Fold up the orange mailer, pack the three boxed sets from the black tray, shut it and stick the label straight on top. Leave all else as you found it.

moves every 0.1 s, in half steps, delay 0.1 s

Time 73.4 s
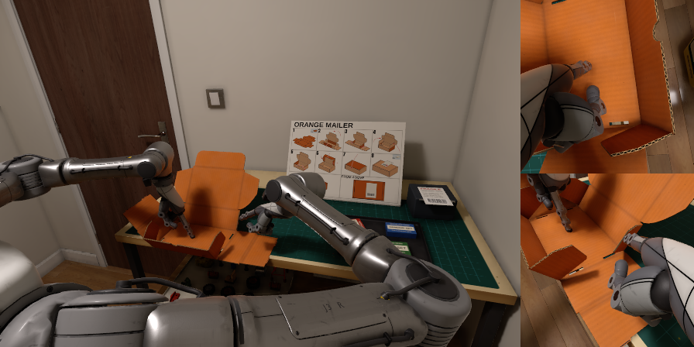C524 R490628421451583475469511595000t529590595i529657602m506544569r490541563e554590327 L415629451438578491423437490000t529409594i530342602m505457569r489459564e342572431

R481504500500524530500i500498503e502524469 Li499499499
R480502502500524530500 Li499497496
R480500504500526530500 Li499495493
R480500504500526530500i500499500 Li500496493
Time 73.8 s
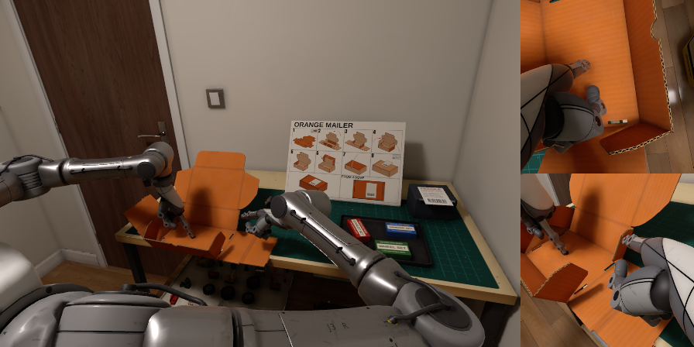C524 R485628422430570486485506599000t529590595i529655605m506544569r490541563e554595320 L414630451437577491423437490000t529409594i529339597m505457569r489459564e342572431

R484500503500520523500i500501498 Li500497495
R491500501502510513500i500500499 Li500502502
Li500509513
L497506497i501511515
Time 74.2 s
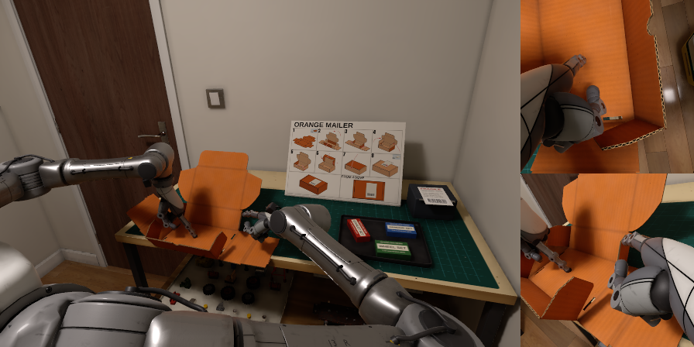C524 R483627423422562493494504600000t529590595i529655604m506544569r490541563e553599317 L415630451437577491424436490000t529409594i529337593m505457569r489459564e343572431

Li502512515
Li503512515
Li504512515
R494498500 Li504512515
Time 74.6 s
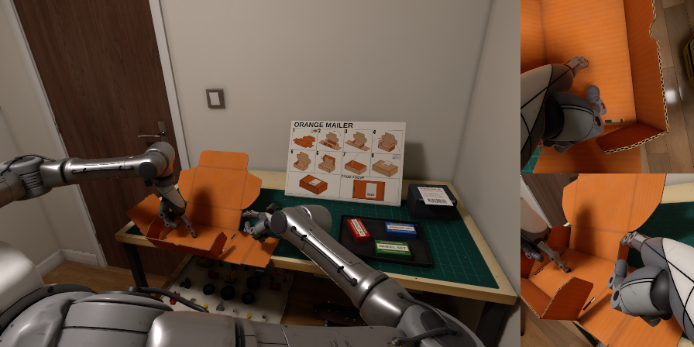C524 R483627422422562493494504600000t529590595i529655604m506544569r490541563e553599317 L415630451437577491423437490000t529409594i530339597m505457569r489459564e343572431

Li504512515
R496500501 Li502513514
Li500512514
Li499510512
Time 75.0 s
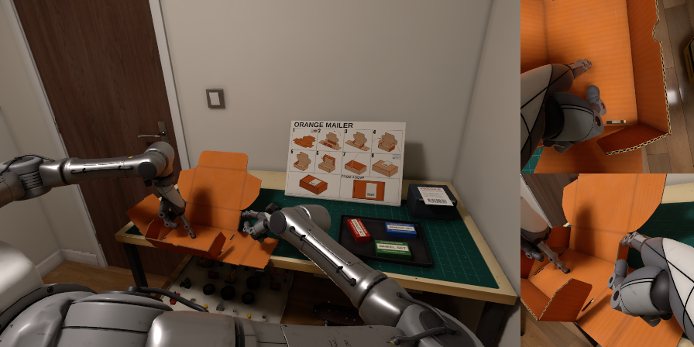C524 R483628423422562493494504600000t529590595i529655604m506544569r490541563e553599317 L415629451438578491423437489000t529409594i531342601m505457569r489459564e343572431

Li496512513
Li495510512
R491496501499508508500 Li494509510
R485494505499518521500
R488496504500516519500 Li496503504
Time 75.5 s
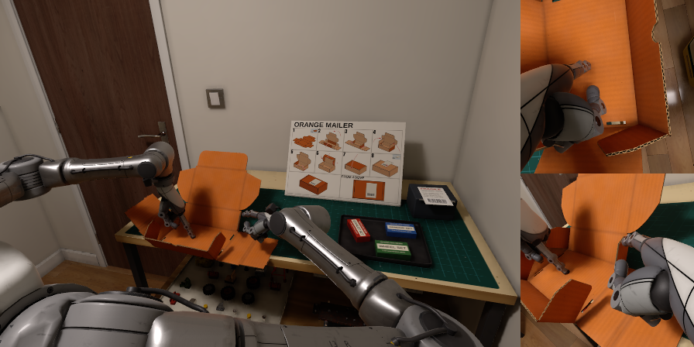C524 R482627423419558496498504600000t529590595i529655604m506544569r490541563e553601315 L415629451438578492423437490000t529409594i528343602m505457569r489459564e343572431

R493498502501508509500 Li499496495
Li502495493
Li504496493
Li505496493
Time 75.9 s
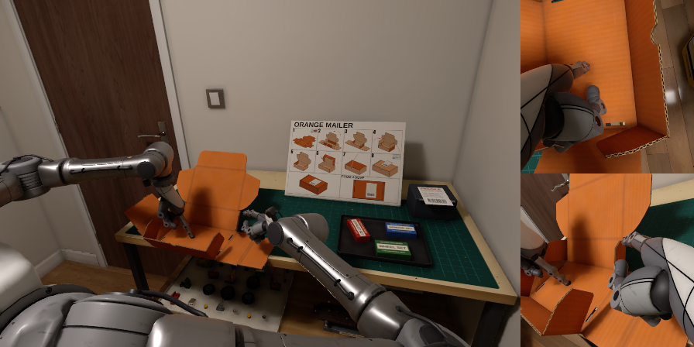C524 R480626424415553501503503600000t529590595i529655604m506544569r490541563e552603314 L414629451437578491423437490000t529409594i528341599m505457569r489459564e342572431

Li505496493
Li505496493
R503500499 Li504496493
Li502497495
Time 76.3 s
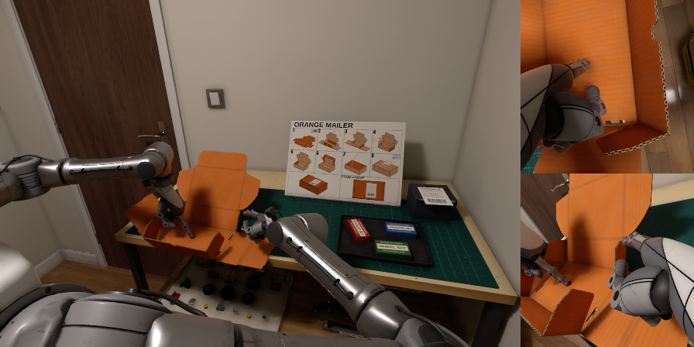C524 R480626424415553501503503600000t529590595i529655604m506544569r490541563e552603314 L414630451437577491424436490000t529409594i531339596m505457569r489459564e342572431

Li500498497
Li498500500
Li496504507
Rt498495509r499498506 Li494508512
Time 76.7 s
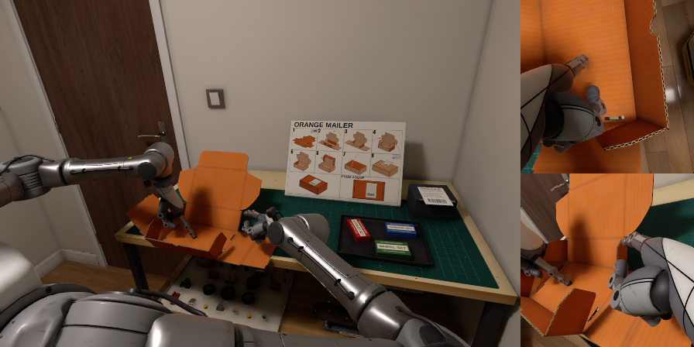C524 R481627424415553501503503600000t529590595i529655604m506544569r490541563e553603314 L414630451437577491424436490000t529409594i531337593m505457569r489459564e343572431

Rt494478524r498500509 Li494511515
Rt492471529r498500509 Li494511515
Rt493472523r499501510 Li496512515
Rt493468517r500501509 Li497511513
